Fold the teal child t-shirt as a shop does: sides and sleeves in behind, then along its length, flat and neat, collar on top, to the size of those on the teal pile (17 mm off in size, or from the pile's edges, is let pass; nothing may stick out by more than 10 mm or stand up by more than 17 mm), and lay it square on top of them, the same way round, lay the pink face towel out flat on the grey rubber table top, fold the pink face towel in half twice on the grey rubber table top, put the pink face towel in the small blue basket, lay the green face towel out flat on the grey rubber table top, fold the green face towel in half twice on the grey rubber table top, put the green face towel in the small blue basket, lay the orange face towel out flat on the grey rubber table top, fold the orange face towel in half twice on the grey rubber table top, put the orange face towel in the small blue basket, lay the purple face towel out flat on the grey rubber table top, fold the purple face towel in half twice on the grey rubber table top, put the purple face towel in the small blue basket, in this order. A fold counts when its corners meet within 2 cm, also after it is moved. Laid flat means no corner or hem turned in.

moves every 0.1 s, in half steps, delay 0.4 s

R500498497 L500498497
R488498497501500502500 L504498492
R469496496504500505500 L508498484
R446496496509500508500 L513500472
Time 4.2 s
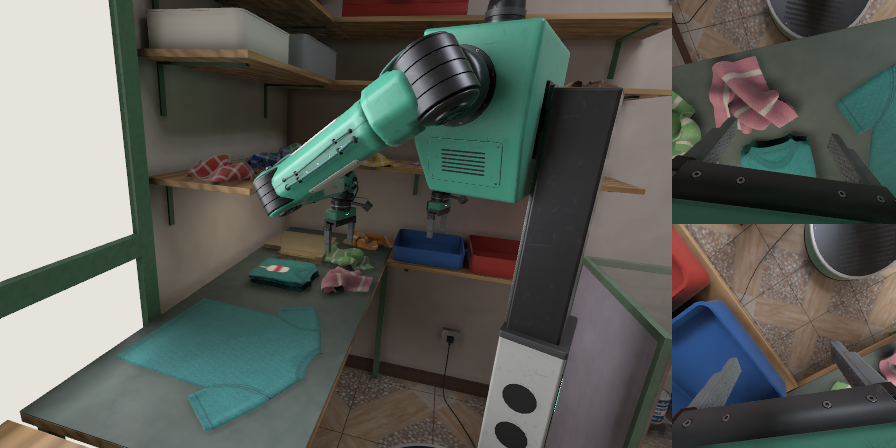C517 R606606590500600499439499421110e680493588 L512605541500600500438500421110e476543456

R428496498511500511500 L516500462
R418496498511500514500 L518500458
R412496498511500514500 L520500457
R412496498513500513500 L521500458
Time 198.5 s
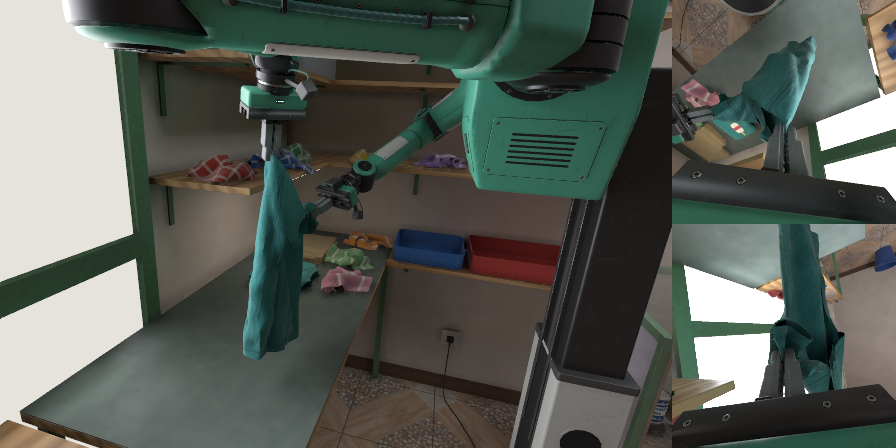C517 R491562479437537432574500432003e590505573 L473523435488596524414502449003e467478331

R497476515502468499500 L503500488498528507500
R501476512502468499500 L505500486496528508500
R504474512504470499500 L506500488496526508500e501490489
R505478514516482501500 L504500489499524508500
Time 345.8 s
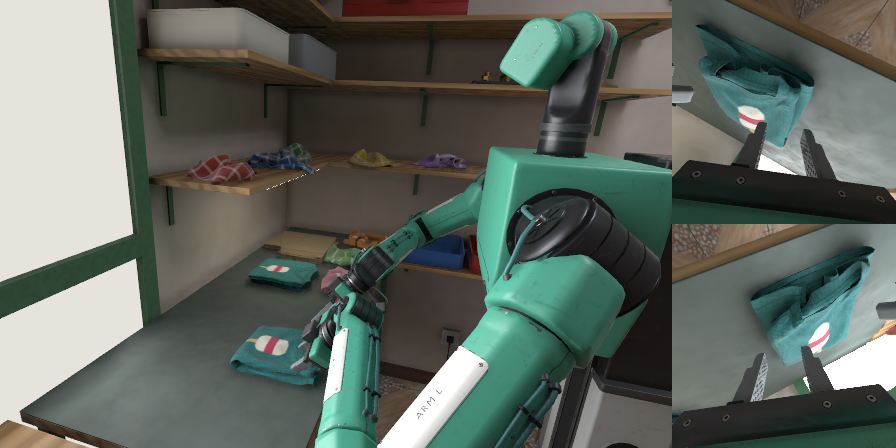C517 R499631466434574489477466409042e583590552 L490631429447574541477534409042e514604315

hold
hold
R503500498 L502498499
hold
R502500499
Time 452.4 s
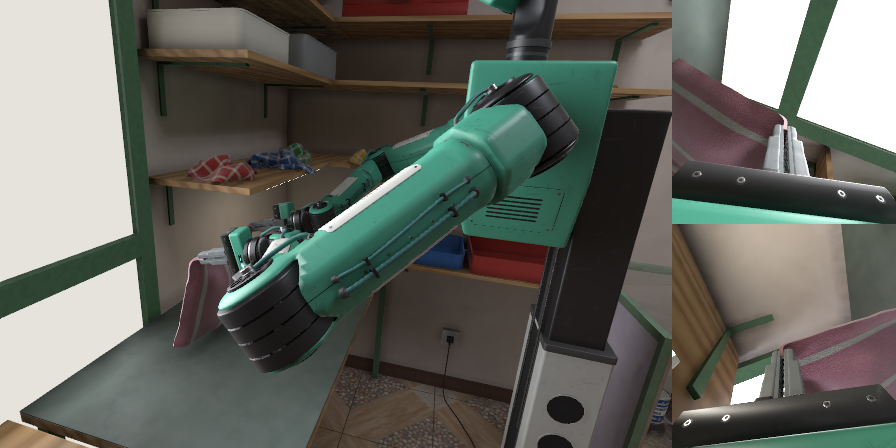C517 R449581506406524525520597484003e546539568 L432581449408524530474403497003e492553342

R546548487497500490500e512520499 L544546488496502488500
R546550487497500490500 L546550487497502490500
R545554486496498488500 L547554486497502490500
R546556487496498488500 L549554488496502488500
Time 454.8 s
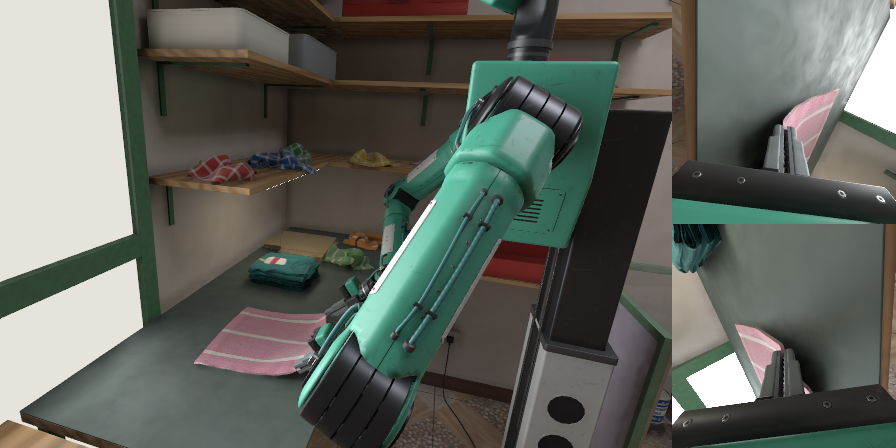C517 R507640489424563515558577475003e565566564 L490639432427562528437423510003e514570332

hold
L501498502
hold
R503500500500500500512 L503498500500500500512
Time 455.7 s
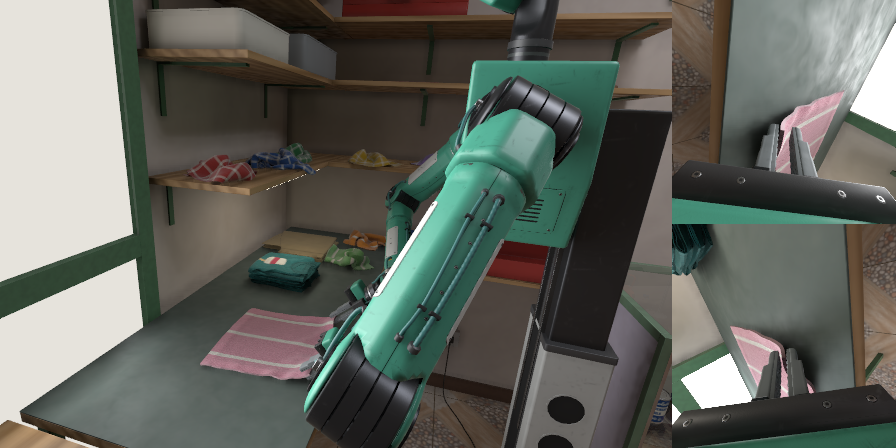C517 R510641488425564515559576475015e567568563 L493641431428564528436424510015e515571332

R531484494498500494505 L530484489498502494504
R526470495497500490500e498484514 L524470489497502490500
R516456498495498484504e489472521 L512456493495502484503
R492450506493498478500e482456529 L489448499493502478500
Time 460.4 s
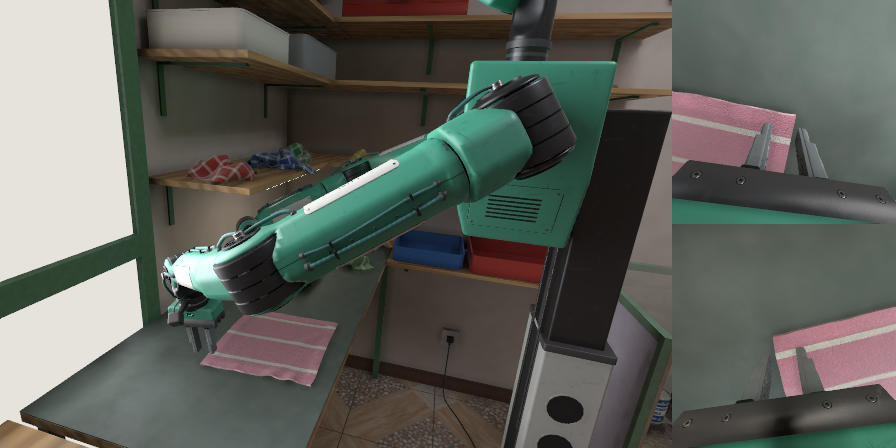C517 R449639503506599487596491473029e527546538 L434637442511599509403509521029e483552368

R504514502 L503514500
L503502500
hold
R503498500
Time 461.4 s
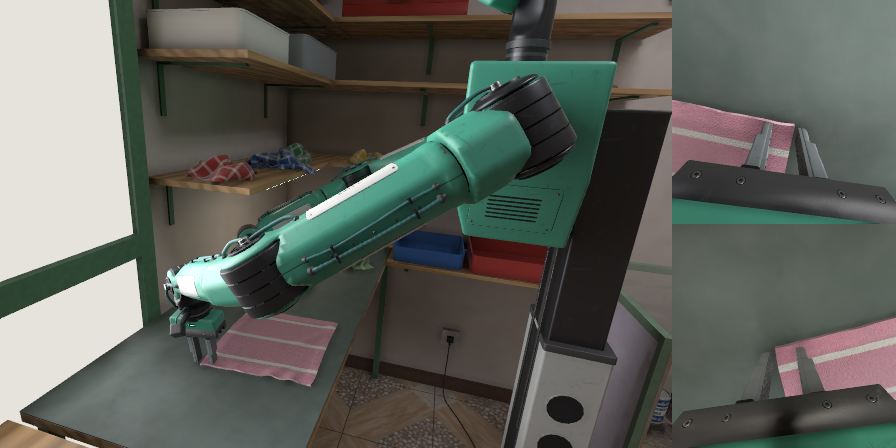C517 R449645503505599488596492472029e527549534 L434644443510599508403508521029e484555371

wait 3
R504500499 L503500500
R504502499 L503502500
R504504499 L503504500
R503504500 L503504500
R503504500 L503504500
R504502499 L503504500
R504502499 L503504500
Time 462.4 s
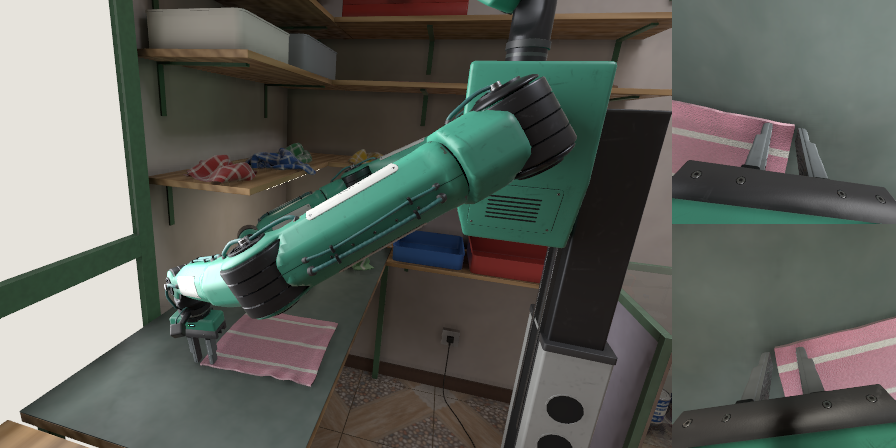C517 R449646503505599488596492472029e527549534 L434644443510599508403508521029e484555372

R504502499
hold
R503500500
hold
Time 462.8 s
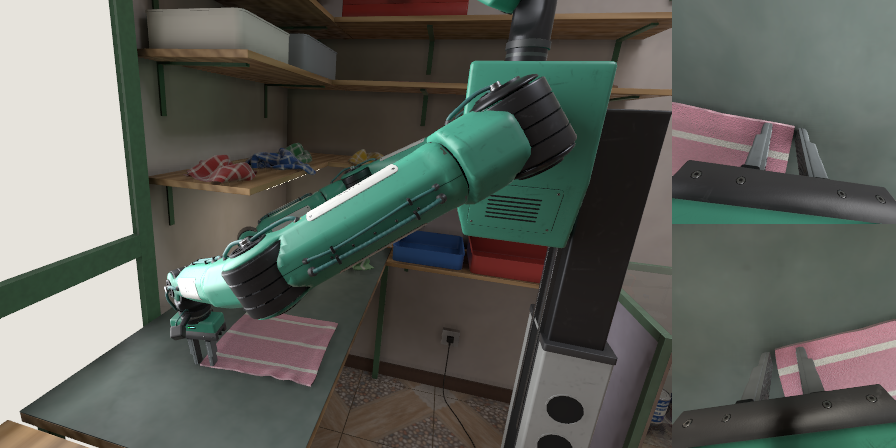C517 R449647503505599488596492472029e527550532 L434646443510599508403508521029e484556372

hold
R504500499500500500495 L506504501500500500494
R507502499 L507502499
R509502498500500500493 L512502499500500500493
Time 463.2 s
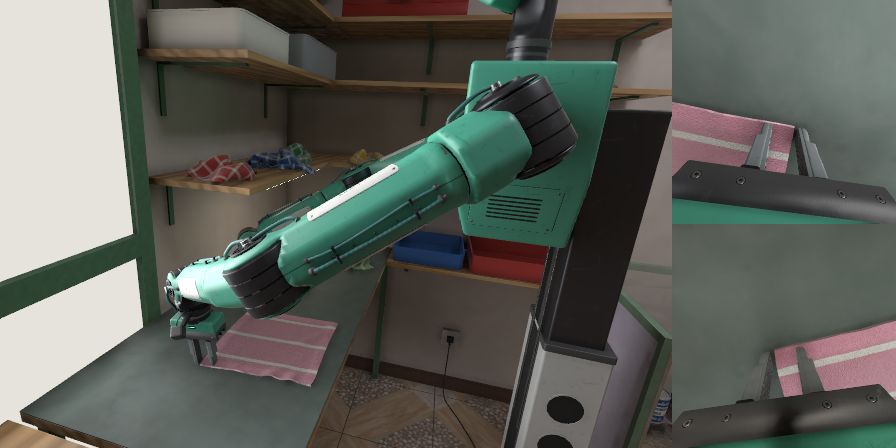C517 R449647503505599488596492472029e527550532 L434646443510599508403508521029e484556372

R510502497 L512504499500498500494
R510502497500500500493 L512504499
R512502499 L512502499502500499493
R513502497500500500494 L513502497
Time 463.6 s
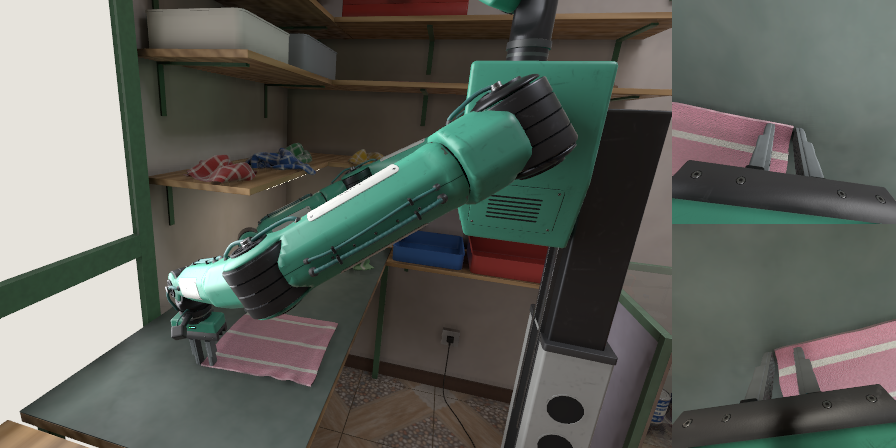C517 R450647503505599488596492472020e527550532 L434646443510599508403508521022e484556372

R515502496 L516504498499500498495
R514504499499500498497
L512504499499500498497
R511504501499500498497
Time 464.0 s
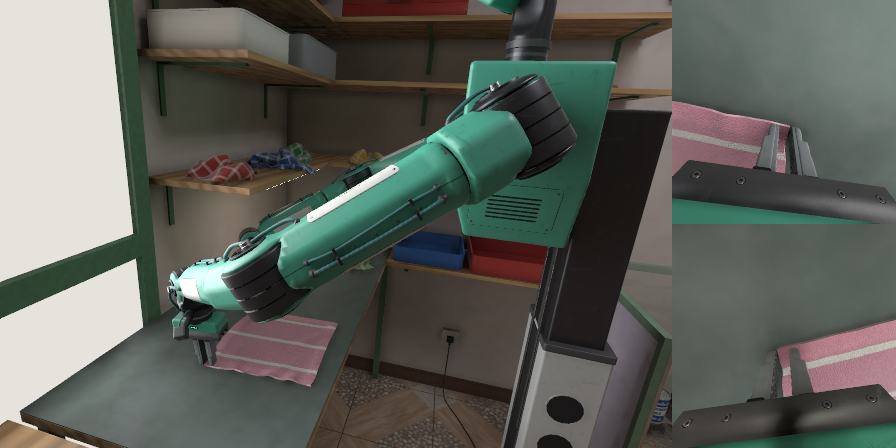C517 R450647502505599488596492472015e528550534 L435646443509599508402507520014e485556371

L510504500502502499497
hold
R508506504502500499500 L508504501499500498500
R506506505502500499497
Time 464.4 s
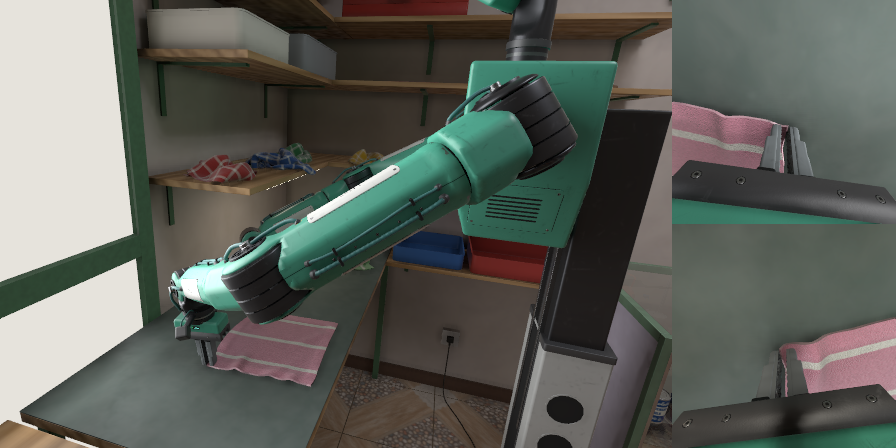C517 R451647502505599488596492472006e529550535 L436645442509599508402508520008e485556370

R506506505 L508506504499500498497
hold
R505506506500500500504 L508506504502500499504
hold
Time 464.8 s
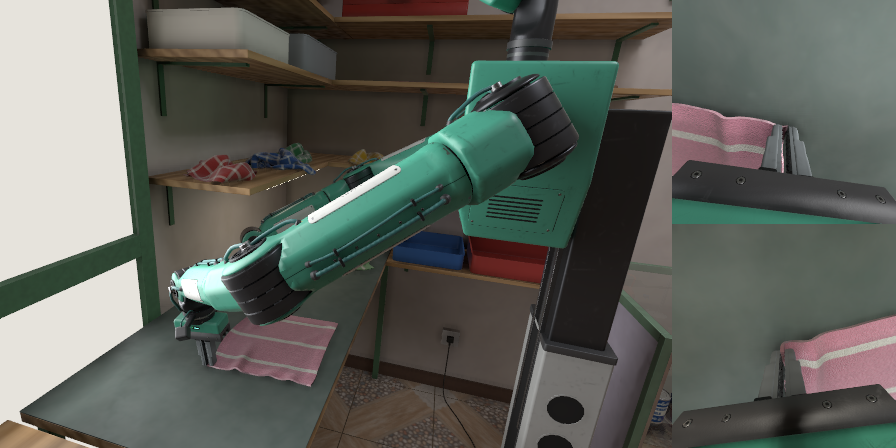C517 R452646501505599487596492472004e529550536 L436645442509599508402507520006e485556369

hold
hold
hold
hold
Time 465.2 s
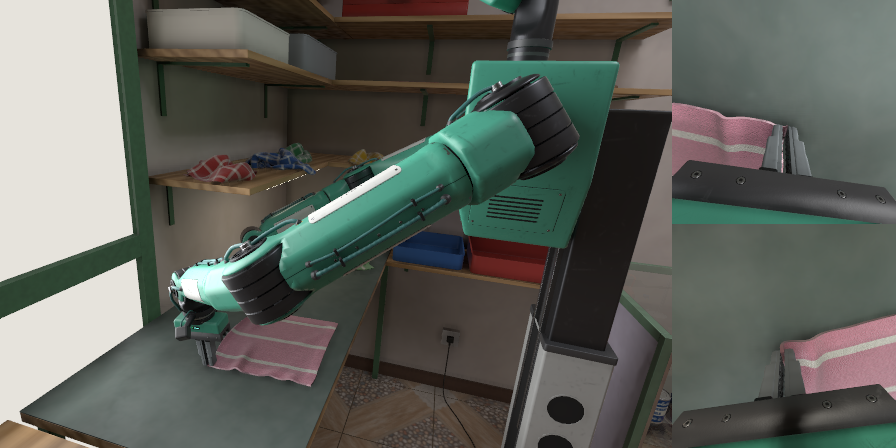C517 R452646501505599487596492472004e529550536 L436645442509599508402508520005e485556369

hold
R506492505505500506500 L510490503501500504500
R509476505507500512500 L512474503501500512500
R512458503509500518500 L517458502505500519504
R516442498510500525500 L519444498506500524504
R526440495508502527500 L525442493506500524500
R534444491507502525500 L532446493506498524500
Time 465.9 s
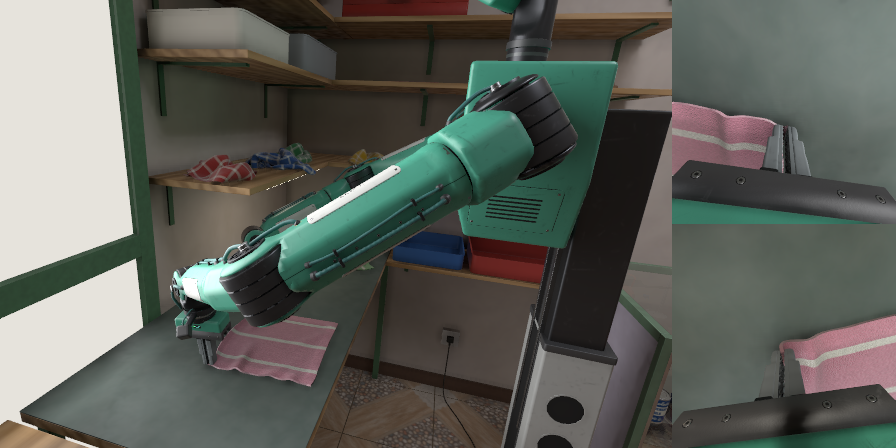C517 R452645501503599488596494472003e530550538 L437644442508599509402506520005e485555368

R539454492506502524500e524474550 L539452492506498524500
R541458491507502522500 L542458492504498525500
R545462490507502522500 L547462492504498525500
R548466490507502522500 L550466489506498524500
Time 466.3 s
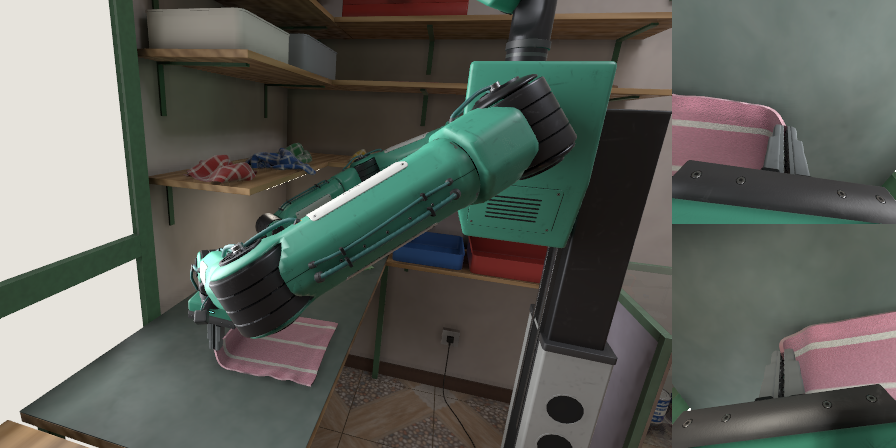C517 R457633501484599495595514471003e535543553 L441633441490599513403487520003e486552356

R553474489507502522500 L551472488506498524500
R554478488506502524500 L554478488506498524500
R554484488506500524500 L557484489504498522500e520508474
R557488489507500522500 L557486489504498522500
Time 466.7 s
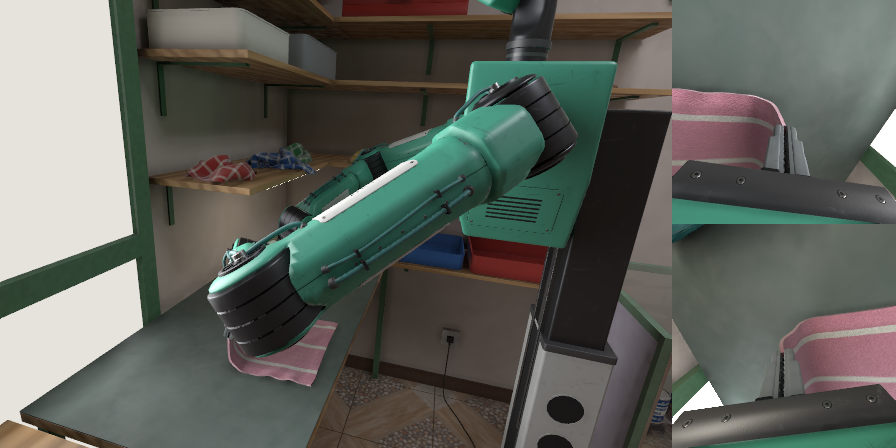C517 R466625499467594501590532471003e541538563 L451624439471594516407469517003e489550344

R557494489507502522500 L557492489504500522500
R559500487507502522500 L559500487504500522500
R557504486507502522500 L559504487506498524500
R556508487507502522500e526534498 L559506487506498524500
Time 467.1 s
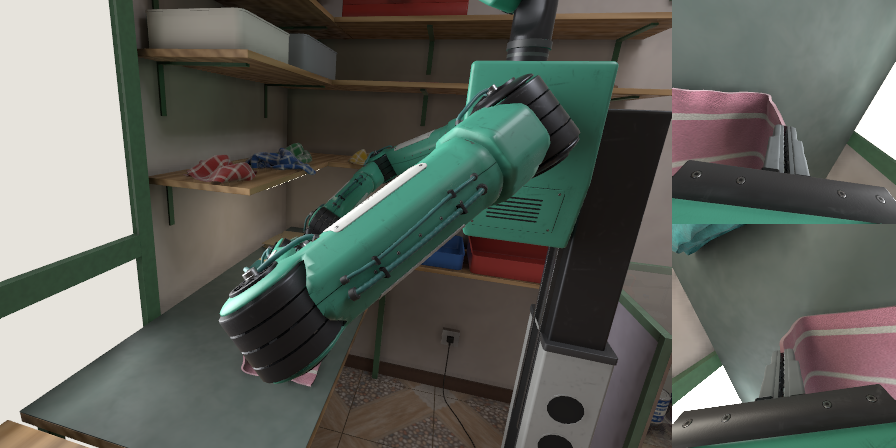C517 R476620497453588504584546472003e548540569 L461620437457588518412454514003e494551336

R554514488506502524500e525536493 L557512489506498524500
R553520489506502524500 L554520488506498524500
R550528489506502521500 L553528489504498522500
R547532489505500516500 L548532490504498518500e528530503
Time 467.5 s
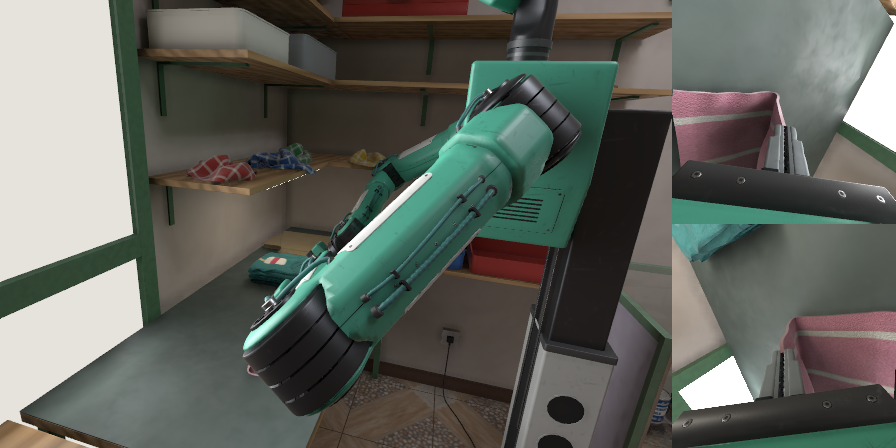C517 R490620494437577510573563474003e555547571 L475620434441578522422438511003e501556332

R545540490505500509500 L544540491502500509500
R539548492 L539548492
R531554494e512526486 L532554493
R522554496500498500500e507520487 L524554494
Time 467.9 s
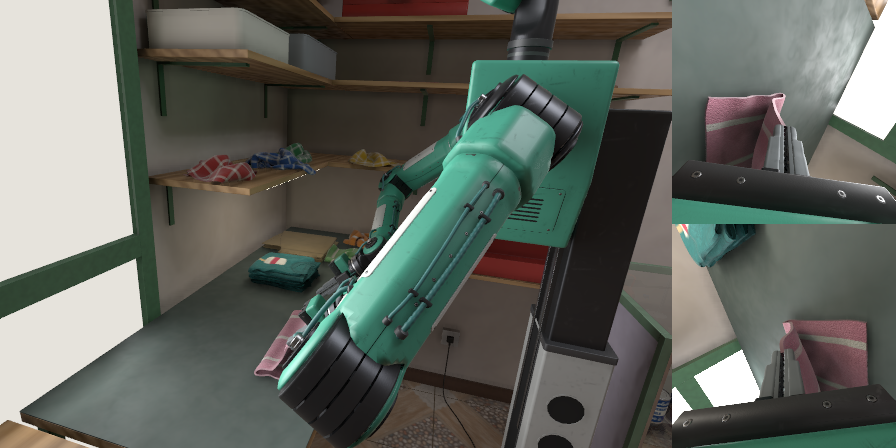C517 R500625491427567513563573475003e561556569 L485624431430567523432427508003e509564330

R513546497e506516488 L513544497
R507532499e504512492 L507532499500502500500
R503516500 L504516499
hold
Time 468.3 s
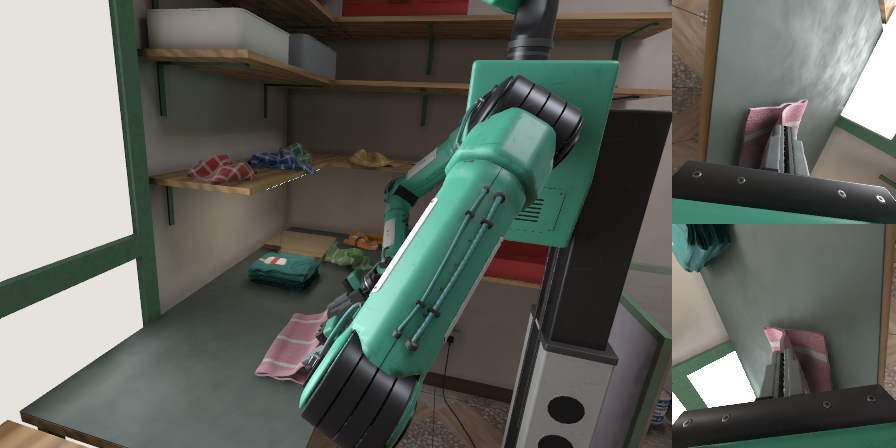C517 R508635490424564515560576476003e565564566 L493634430427564524435424507003e514569331

hold
hold
L500498500
hold
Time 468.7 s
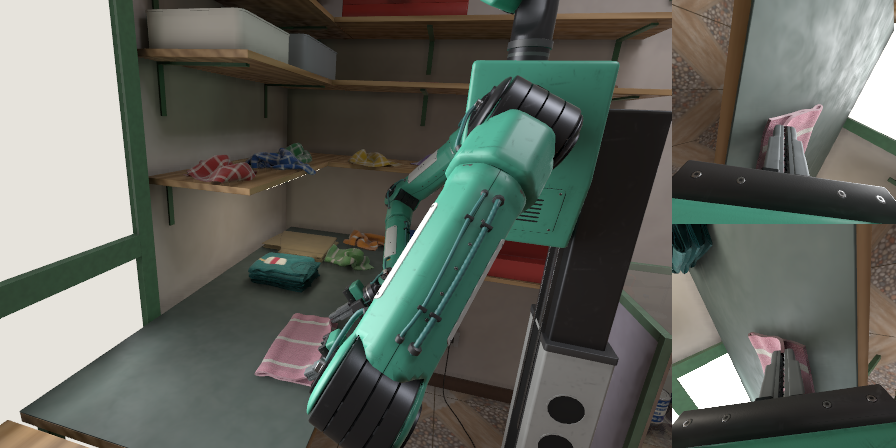C517 R509643489424564514560576477003e566566564 L495642429428564525435424508003e516571332

R500498497498500501500 L500498497
R501498494498500501512 L501498494500500503512
R502496493498500501500 L501496494500502503500
R505494496498498501508 L505496496500502500506
R515496496 L515494496
R525496493500500500503 L525494493500500500503
R528492491499500498500 L529492492499500498500
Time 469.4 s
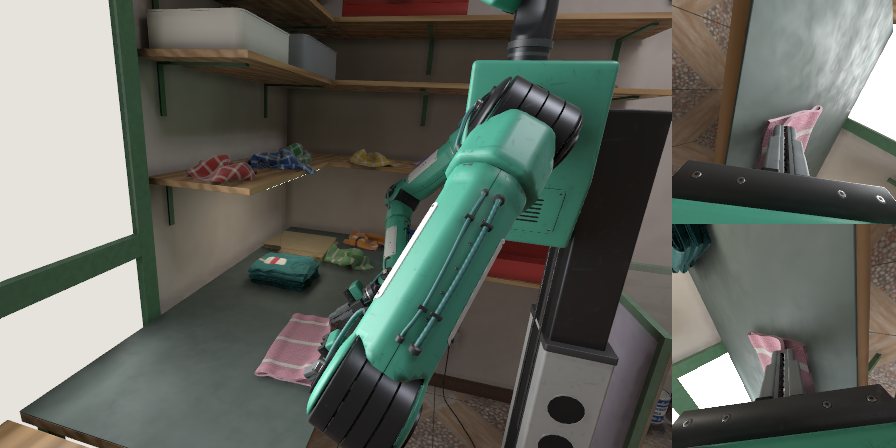C517 R509642489424564514560576476003e566567564 L495642429428564525435424508003e516571332

R527488492498500494503 L527488492499500496503
R522472493497500490500e494484512 L521472494498502491500
R515454496496498485505e486470518 L514454495496502485505
R498444501496498478500e480458526 L497444500493502478500
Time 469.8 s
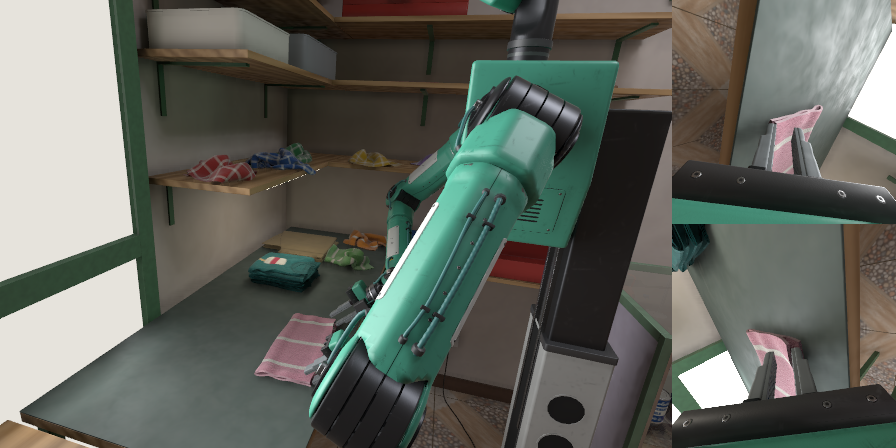C517 R512642488424564513560576476020e568567564 L497641427428564525436424508019e517571330

R484444505493498472500e474450528 L484444505492502473500
R476452506493498478500e474452522 L477452510496502478500
R478464507495498484500 L479464509498502484500
R490480503 L488480504
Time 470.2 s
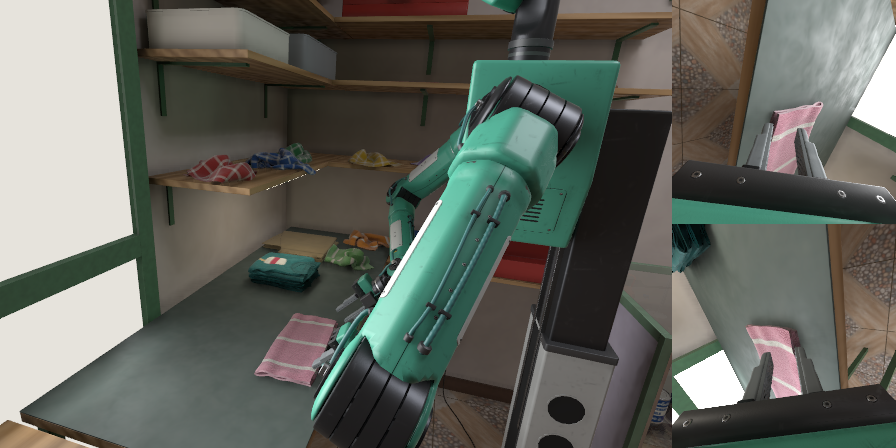C517 R516636486429570511566571475028e567564567 L502635426433570525430429510027e517568328

R499492498499500498503 L498492501499500498503
hold
hold
L500500500
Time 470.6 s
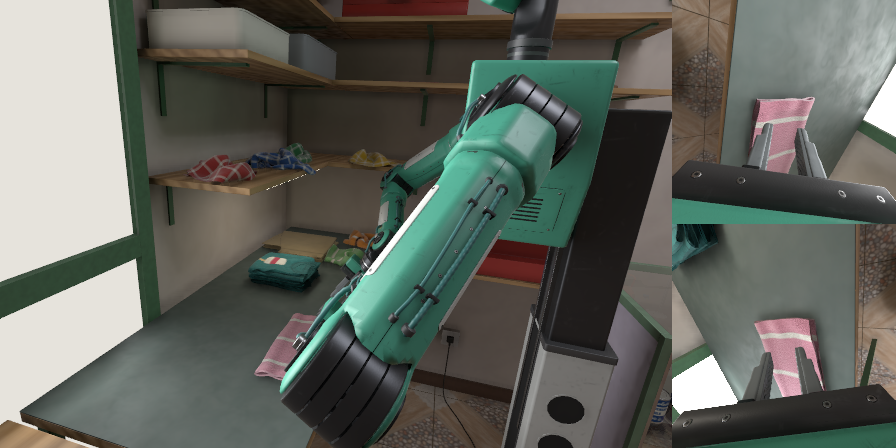C517 R512626488442581506577558473028e562554571 L498625427445581523420442514027e510561327

hold
hold
R503498500
hold
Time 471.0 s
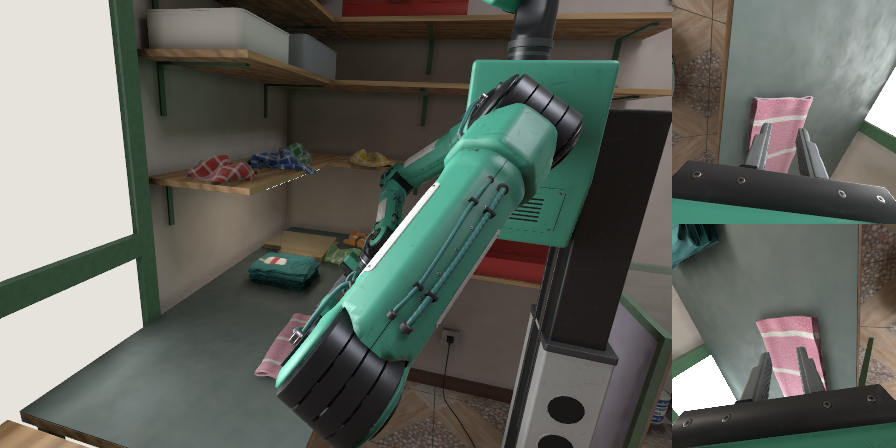C517 R512625487442581506578557473031e562554572 L497624428446581522419443515030e509560327

hold
hold
hold
L502500499
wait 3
Re513512500
Re537532499
Re554546498 L501498502
Re559548495
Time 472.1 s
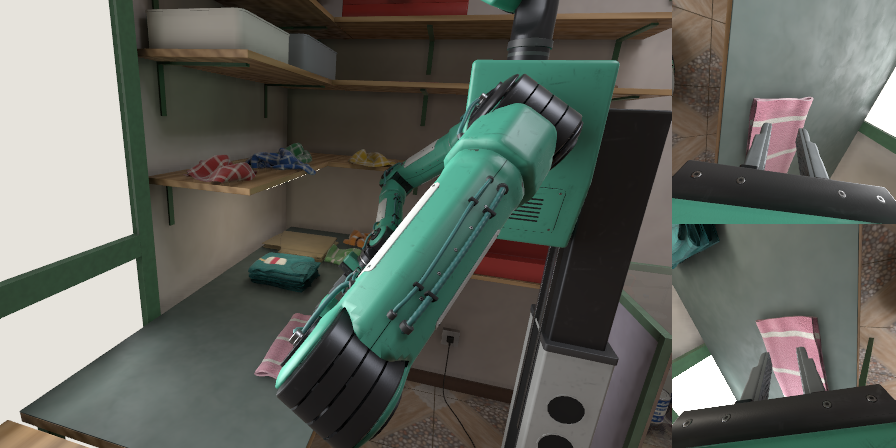C517 R512625487442581506578557473031e562554572 L497624427446581522419443515030e509560327

R503500500e561548490
R503500500e560548486
Re559546482
Re558546477
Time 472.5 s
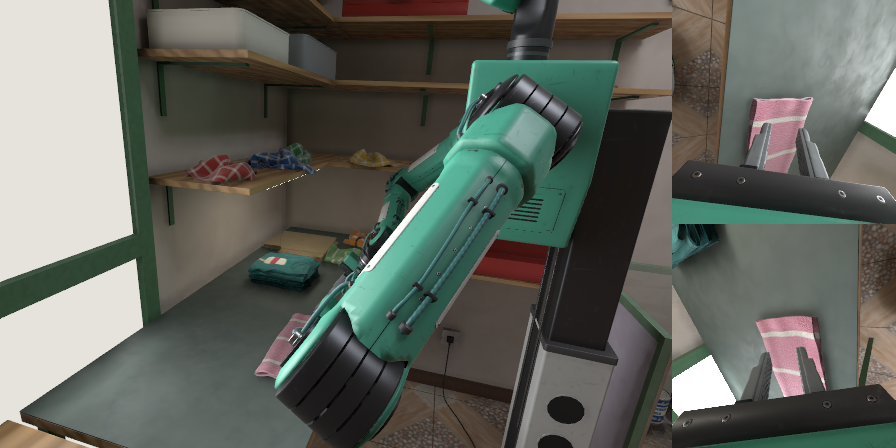C517 R511625487442581506578557473031e569560571 L497624427446581522419443515030e509560327

Re558544473
R503500500500498500500e557542469
Re557540466
Re555542460
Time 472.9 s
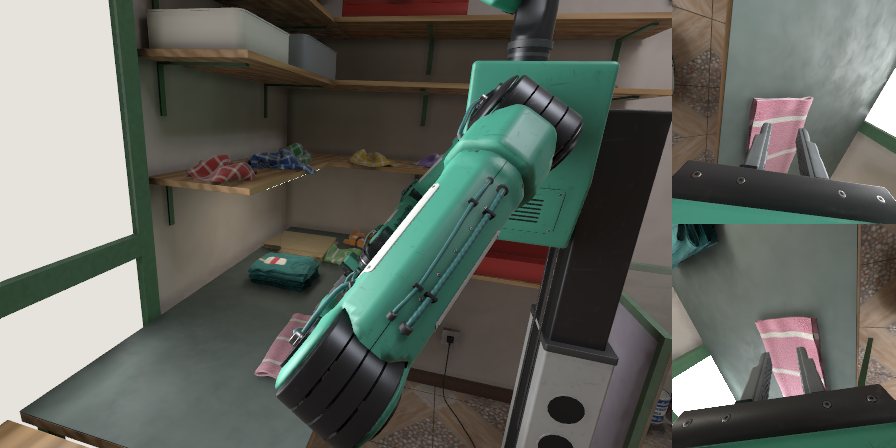C517 R512625487442581506578557473031e582570569 L497624428446581522419443515030e509561327

Re554540455
Re545532460
hold
R503500500
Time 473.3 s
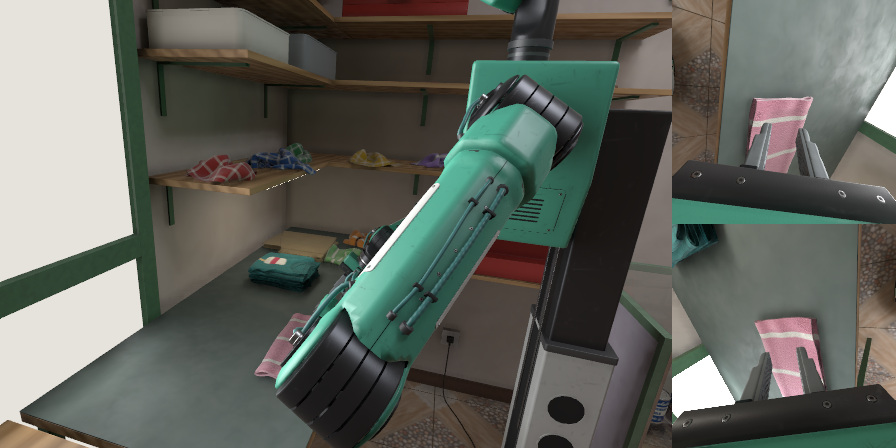C517 R512625488443582505578557473031e595579562 L497624428446581522419443515030e509561327

hold
hold
hold
R503496510502502499500 L500496510502494496500e490502513
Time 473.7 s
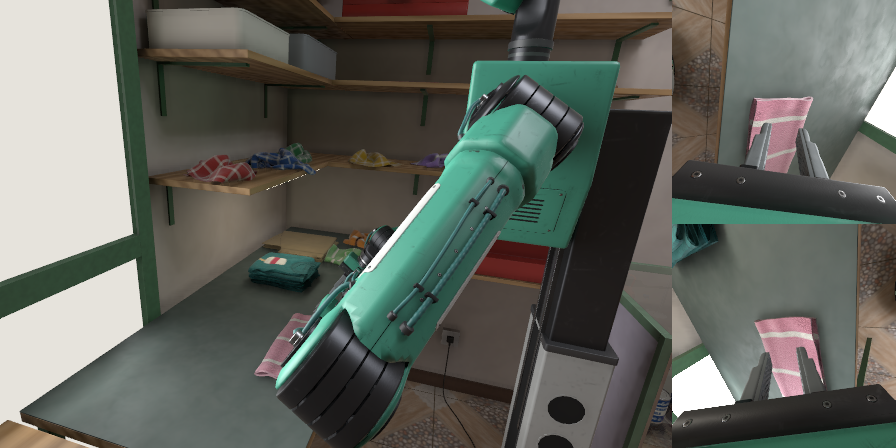C517 R512625488442582505578557473031e604586555 L497624427446581522419443515030e509561327

R503494520500502497500 L498494520503486490500
R505494532499502496500 L495492532503480488500
R505494539499504496500 L494494541505476484500
R506492541498504494500 L493494543506474482500
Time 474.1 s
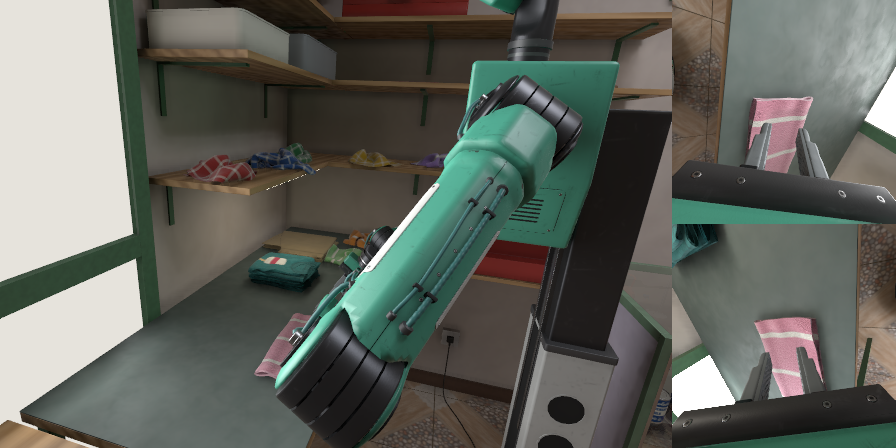C517 R512625488442581505578557473031e604586555 L497624428446581522419443515030e509561327

R506492541498504494503 L495494542505472484503
R505492539499504496500 L496496541505472484500
R504492538499504496500 L498498542506472482500
R503492536498504494500 L498498542506472482500
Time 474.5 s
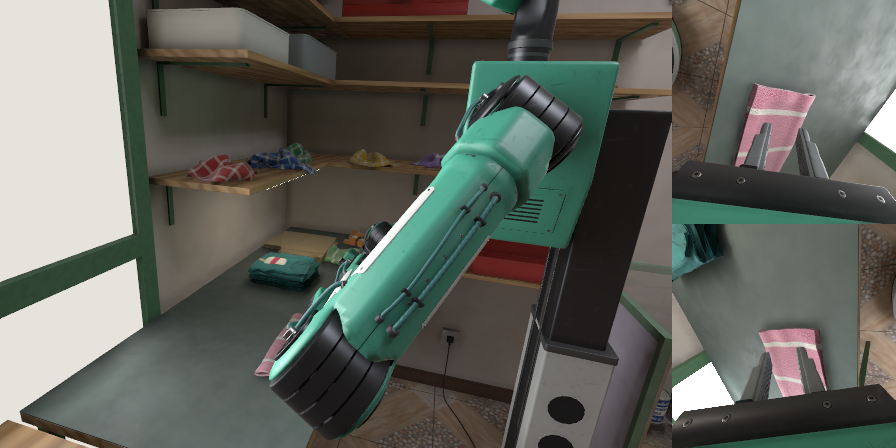C517 R512624494445583507579555472031e605583559 L495623434451586518413450501030e506564334

R504494535498504494500 L499498544505474484500
R503492533499504496500 L502500544506474485500e497518551
R502492532501504494500 L503500543506472485500
R501494530499502493500 L500500543504470489500
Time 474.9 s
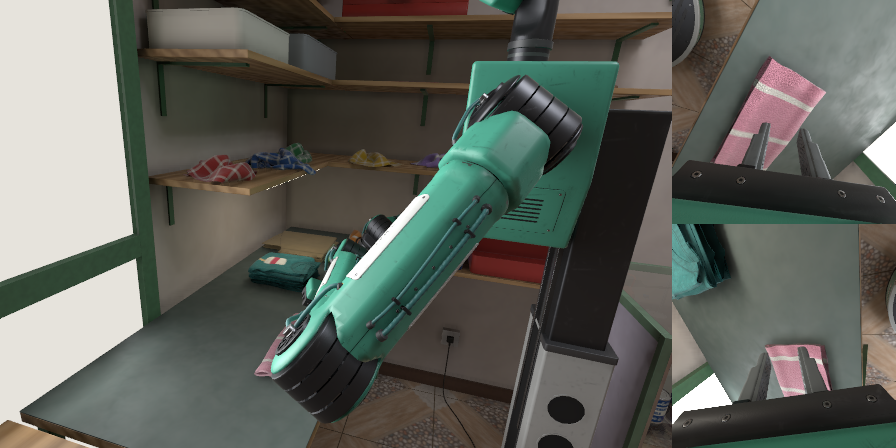C517 R513623502448585507580551469034e607579565 L494623442459590512410461483033e505570345

R501494530499502493503 L500502543502468493500
R502492529501502492500 L500502543502468496500
R502494529501500492500 L502506544503468498500
R502494529501500492500 L503508543502468496500
